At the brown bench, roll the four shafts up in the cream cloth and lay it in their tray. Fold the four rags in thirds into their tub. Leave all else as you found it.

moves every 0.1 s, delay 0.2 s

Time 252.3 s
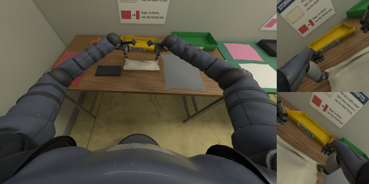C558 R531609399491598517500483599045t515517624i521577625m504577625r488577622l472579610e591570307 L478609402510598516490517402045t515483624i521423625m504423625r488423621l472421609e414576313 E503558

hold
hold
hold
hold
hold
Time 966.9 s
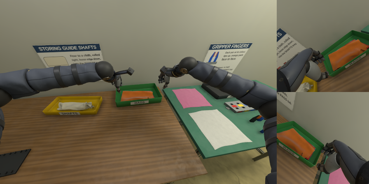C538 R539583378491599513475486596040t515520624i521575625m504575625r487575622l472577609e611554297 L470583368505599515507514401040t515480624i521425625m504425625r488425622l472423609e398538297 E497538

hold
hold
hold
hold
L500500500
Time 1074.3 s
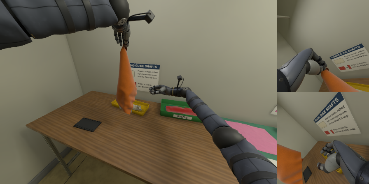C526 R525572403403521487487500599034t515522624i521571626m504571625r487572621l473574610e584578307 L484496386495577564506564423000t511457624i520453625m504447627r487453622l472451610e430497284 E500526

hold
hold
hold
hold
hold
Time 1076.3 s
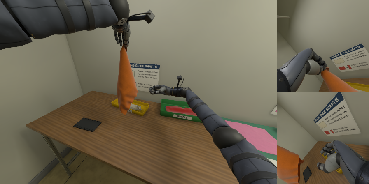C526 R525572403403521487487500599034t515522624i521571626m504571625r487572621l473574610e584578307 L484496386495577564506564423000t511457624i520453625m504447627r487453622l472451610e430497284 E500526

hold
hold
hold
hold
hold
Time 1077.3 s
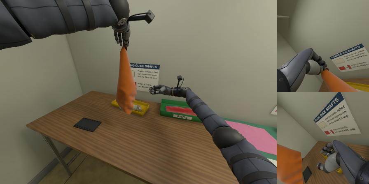C526 R525572403403521487487500599034t515522624i521571626m504571625r487572621l473574610e584578307 L484496386495577564506564423000t511457624i520453625m504447627r487453622l472451610e430497284 E500526

L500501497500503500500
L500501495501507501500
L500502494501509501500
L499502494500510500500
L500502494500510500500
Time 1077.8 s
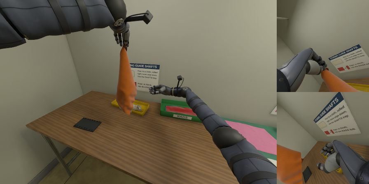C526 R525572403403521487487500599034t515522624i521571626m504571625r487572621l473574610e584578307 L485497385500576565499565424000t511457624i520453625m504447627r487453622l472451610e425498283 E500526

L501502494500509500500
L501502494500509501500
L500501494501509501500
L500501494501509500500
L500502494500509500500
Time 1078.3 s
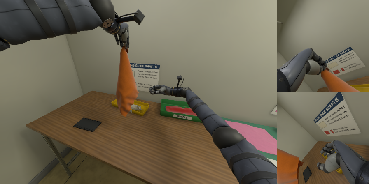C526 R524572403403521487487500599034t515522624i521571626m504571625r487572621l473574610e584578307 L485498382510576564485565426000t511457624i520453624m504447627r487453622l472451610e416501283 E500526

L500502494500510500500
L501502494500510501500
L501502494500509501500e489505499
L500502495500509500500e490505499
L500501494500509500500
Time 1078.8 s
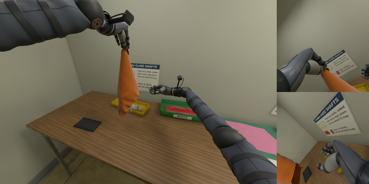C526 R525572403403521487487500599034t515522624i521571626m504571625r487572621l473574610e584578307 L486499378520576562472565429000t511457624i520453624m504447627r487453622l472451610e410504283 E500526

L500502494500509500500
L501502495501510500500
L501502495501510500500
L500501495500509501500
L500501495501509501500
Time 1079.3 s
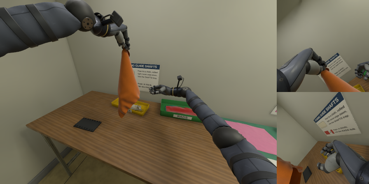C526 R525572403403521487487500599034t515522624i521571626m504571625r487572621l473574610e584578307 L487500376530575558460566436000t511457624i520454624m504447627r487453622l472451610e404509284 E500526

L500501496501508500500
L500501496501508500500
L500501496500509500500
L500501496500509500500
L501501497501509500500
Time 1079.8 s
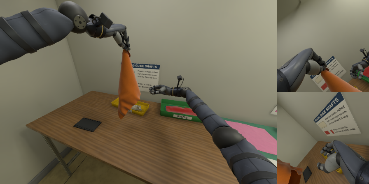C526 R525572403403521487487500599034t515522624i521571626m504571625r487572621l473574610e584578307 L487501373539575554450566444000t511457624i520453624m504447627r487453622l472451610e401515287 E500526

L501501497501509500500
L500501496501509500500
L500501496501508500500e498508504
L500501496501508501500
L500501496501509501500
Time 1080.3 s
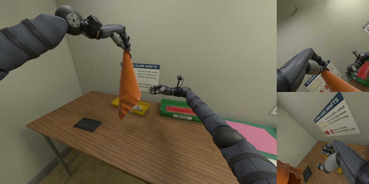C526 R525572403403521487487500599034t515522624i521571626m504571625r487572621l473574610e584578307 L488501371547574548442567454000t510457624i520454624m504447627r487453622l472451610e399520290 E500526

L501502496501509500500
L500502497500509500500
L500501497500509500500
L501501496501509500500
L501501496501508500500
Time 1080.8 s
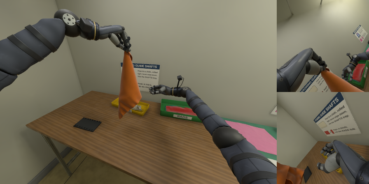C526 R525572403403521487487500599034t515522624i521571626m504571625r487572621l473574610e584578307 L488502369553574541435567465000t510457624i520454624m504447627r487453622l472451610e400526294 E500526

L501501496501508501500
L501501496501509501500
L501501497501508500500
L500500498500505500500
hold
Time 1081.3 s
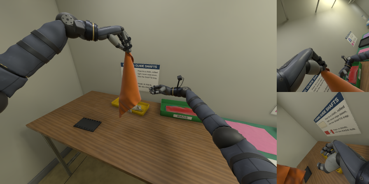C526 R525572403403521487487500599034t515522624i521571626m504571625r487572621l473574610e584578307 L488503367559574534430567477000t510457624i520454624m504447627r487453622l472451610e402530298 E500526

hold
hold
hold
hold
L500501500
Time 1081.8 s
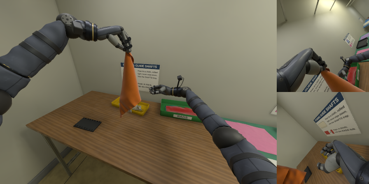C526 R525572403403521487487500599034t515522624i521571626m504571625r487572621l473574610e584578307 L488503367559574533429567478000t510457624i520454624m504447627r487453622l472451610e403530298 E500526

L500501500
hold
hold
hold
hold
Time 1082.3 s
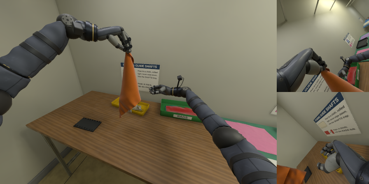C526 R525572403403521487487500599034t515522624i521571626m504571625r487572621l473574610e584578307 L488503367559574533429567477000t510457624i520454624m504447627r487453622l472451610e403530298 E500526

hold
hold
hold
hold
hold
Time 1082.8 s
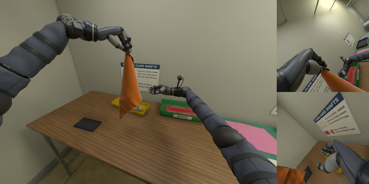C526 R525572403403521487487500599034t515522624i521571626m504571625r487572621l473574610e584578307 L488503367559574533429567477000t510457624i520454624m504447627r487453622l472451610e403530298 E500526

hold
hold
hold
hold
hold
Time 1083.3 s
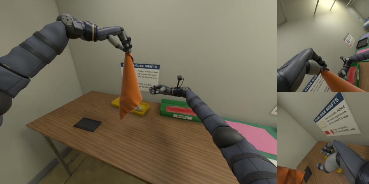C526 R525572403403521487487500599034t515522624i521571626m504571625r487572621l473574610e584578307 L488503367559574533429567477000t510457624i520454624m504447627r487453622l472451610e403530298 E500526

hold
hold
hold
hold
hold
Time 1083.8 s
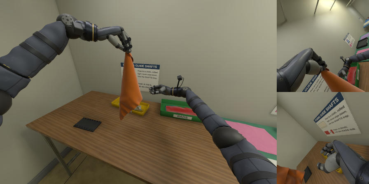C526 R525572403403521487487500599034t515522624i521571626m504571625r487572621l473574610e584578307 L488503367559574533429567477000t510457624i520454624m504447627r487453622l472451610e403530298 E500526

R502498492500504500500i500501500m500501500r500501500 L500497503500499499500
R505496485500508499500t500499500l500501500e536510481 L501495506500498499500
R507496480500509498500 L502494506500497499500
R507496480500509499500t500498500i500501500m500501500r500501500l500502500 L502493506501497499500
R506497480500509499500t500499500m500501500r500501500 L499494507501497499500
R505496481500509499500t500499500i500501500m500502500r500502500 L498494507500497499500
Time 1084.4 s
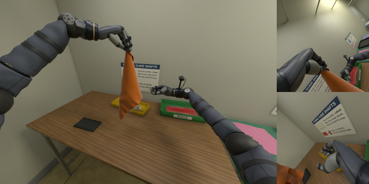C526 R526571398403523498498501600036t515521624i521572626m504572625r487573621l473575610e598581299 L489501369559573535431568475000t510457624i520454624m504447627r487453622l472451610e404529299 E500526

R505496482500509498500r500501500 L499495507500497499500
R505496481500509498500t500499500i500501500r500501500l500501500 L501494506500497499500
R505496481500509499500 L501494506500496499500
R503497482500509499500t500498500i500502500m500501500r500502500l500502500e520479485 L501494506500496499500e504493499
R498498483499509499500e514483488 L500495506500497499500e504493498
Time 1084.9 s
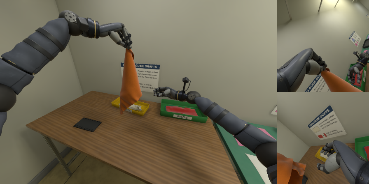C526 R529569388405526515515500599039t515520624i521574626m504574625r487574621l473576610e613575289 L489498373558572538433569472000t510457624i520454624m504447627r487453622l472451610e407527299 E500526

R495497484499508499500t500498500i500502500m500502500e509491492 L500495506501498499500
R493497485499508499500r500501500e503502496 L500495505501498499500
R493498486500509499500t500498500i500501500m500502500r500501500l500501500e501508497 L500496505500497499500
R492499487500509499500i500501500r500501500e499511499 L500496505500497499500
R492498487500509499500t500498500i500502500m500501500r500502500l500502500e497511501 L500496504500497499500
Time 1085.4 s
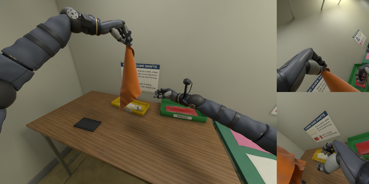C526 R528568380409528530531500595043t515518624i521576626m504576625r487576621l473578610e618572285 L489495376557571541436570469000t510457624i520454624m504447627r487453622l472451610e409525298 E500526

R491497486499508499500m500501500e496511502 L500495504
R491498486499508500500t500498500m500502500r500502500l500502500e495509503 L500495505501498499500
R491499487500509499500i500501500m500501500 L501495505501497499500
R491498487500509499500i500502500m500502500r500502500l500502500 L501496504500497499500
R491498486499508499500t501499500m500501500r500501500 L501496504500498499500
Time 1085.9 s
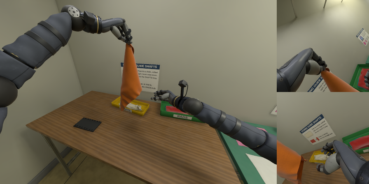C526 R524567373415529544546500589048t514516624i521578626m504578625r487579621l473581610e615577286 L489493379557570544439571466000t510457624i520454624m504447627r487453622l472451610e410523298 E500526

R491498487499507499500i500501500 L500496504500498500500
R494499492500505499500 L500497503500498500500
hold
hold
hold
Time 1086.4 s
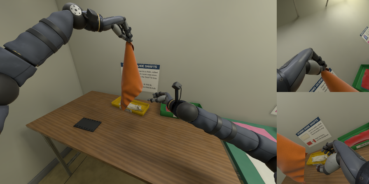C526 R521566368422531554557500582050t515515624i521579626m504579625r487580621l473582610e612579289 L489491381555569546441572463000t510457624i520454624m504447627r487453622l472451610e412522298 E500526

hold
hold
R501500499
R501499499
hold
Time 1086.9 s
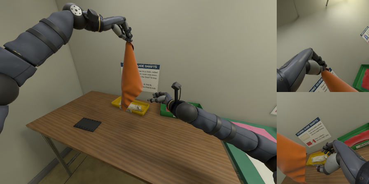C526 R521567368422531554557500582050t515515624i521579626m504579625r487580621l473582610e612579289 L489491381555569546441572463000t510457624i520454624m504447627r487453622l472451610e412522298 E500526

hold
hold
hold
hold
hold
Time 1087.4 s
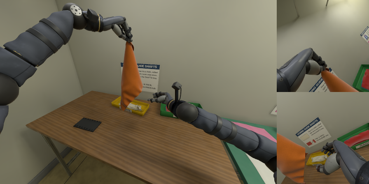C526 R521566368422531554557500582050t515515624i521579626m504579625r487580621l473582610e612579289 L489491381555569546441572463000t510457624i520454624m504447627r487453622l472451610e412522298 E500526

hold
hold
hold
hold
hold
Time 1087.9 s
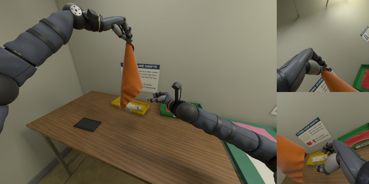C526 R521566368422531554557500582050t515515624i521579626m504579625r487580621l473582610e612579289 L489491381555569546441572463000t510457624i520454624m504447627r487453622l472451610e412522298 E500526

hold
hold
hold
hold
hold
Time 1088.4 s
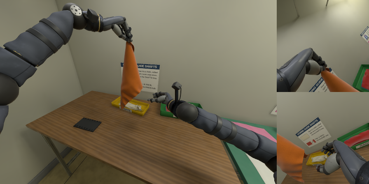C526 R521566368422531554557500582050t515515624i521579626m504579625r487580621l473582610e612579289 L489491381555569546441572463000t510457624i520454624m504447627r487453622l472451610e412522298 E500526

hold
hold
hold
hold
hold
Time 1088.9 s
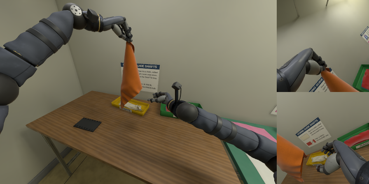C526 R521566368422531554557500582050t515515624i521579626m504579625r487580621l473582610e612579289 L489491381555569546441572463000t510457624i520454624m504447627r487453622l472451610e412522298 E500526

hold
hold
R494498504502502503500i500499500l500499500
R487496509504504506500t500502500r500499500
R484496511505505507500t500501500m500499500
R484496511505505506500l500499500e480510513
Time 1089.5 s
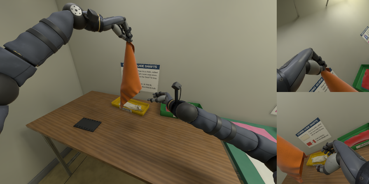C526 R520566369422529555558500582050t515515624i521579626m504579625r487580621l473582610e611580290 L489491381555569546441572464000t510457624i520454624m504447627r487453622l472451610e412522299 E500526

R484497512505504506500i500499500e481508512
R484497512504503505500t500501500r500499500
R484499513504502505500m500499500
R485499512504502504500
R490500508
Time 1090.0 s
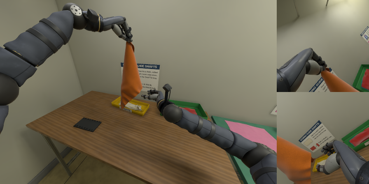C526 R511564375424516563564500577048t515516624i521578626m504578625r487579621l473581610e601585297 L489491381555569546441572463000t510457624i520454624m504447627r487453622l472451610e412522298 E500526

hold
hold
R501499499
hold
hold
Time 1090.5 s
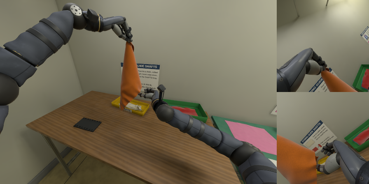C526 R507563379424511564565500576047t515516624i521578626m504578625r487578621l473581610e595588299 L489491381555569546441572463000t510457624i520454624m504447627r487453622l472451610e412522298 E500526

hold
hold
hold
hold
hold
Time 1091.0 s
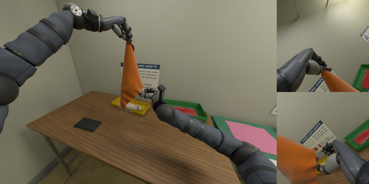C526 R507563379424511565565500576047t515516624i521578626m504578625r487578621l473581610e595588299 L489491381555569546441572463000t510457624i520454624m504447627r487453622l472451610e412522298 E500526

hold
hold
hold
hold
hold
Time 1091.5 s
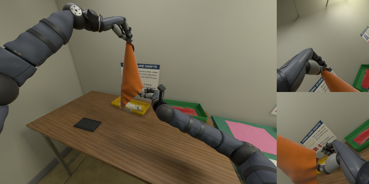C526 R507563379424511565565500576047t515516624i521578626m504578625r487578621l473581610e595588299 L489491381555569546441572463000t510457624i520454624m504447627r487453622l472451610e412522298 E500526

hold
hold
hold
hold
hold
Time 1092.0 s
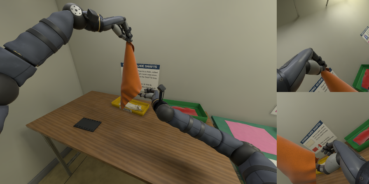C526 R507563379424511565565500576047t515516624i521578626m504578625r487578621l473581610e595588299 L489491381555569546441572463000t510457624i520454624m504447627r487453622l472451610e412522298 E500526

hold
hold
hold
hold
hold
